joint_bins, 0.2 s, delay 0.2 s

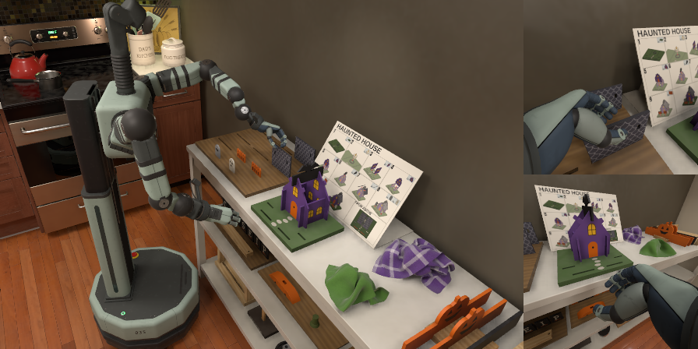R joints 156 49 -53 121 -50 1 -23, 401 -391 80, 30 64 -71, 91 -42 0, 34, tips 13 16 104, 18 62 105, 3 63 105, -10 63 102. L joints 102 21 73 92 38 32 12, 631 -20 136, 29 -65 -70, -92 -40 0, 28, tips 13 -19 104, 18 -60 105, 3 -60 105, -10 -60 102. Torso joints 727. Base. Camera 350 -1475 943, 12 83 -54, 99 -13 3

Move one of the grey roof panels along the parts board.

128 128 128 128 128 128 128 109 128 128 128 128 128 128 128 128 128 128 128 128 126 127 126 126 125 129 126 69 128 125 128 128 132 128 128 131 128 128 132 128 128 128 128 128
